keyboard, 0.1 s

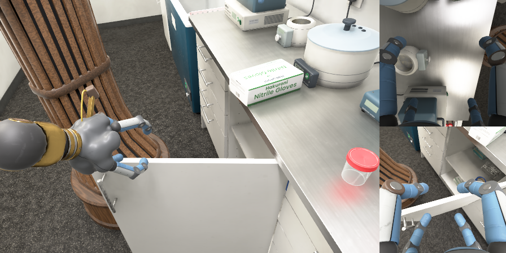R -187 452 466, 37 67 64, 54 41 -74, 90, tips 0 -55 179, 55 0 179, 0 55 179, -54 0 179. L 292 270 1069, 0 100 0, -55 0 -84, 195, tips 0 110 179, 110 0 179, 0 -110 179, -110 0 179. Camera 1422, -5 65 76, 100 8 0

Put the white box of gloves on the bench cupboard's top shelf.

R> d10 r2 w20 k1 e1
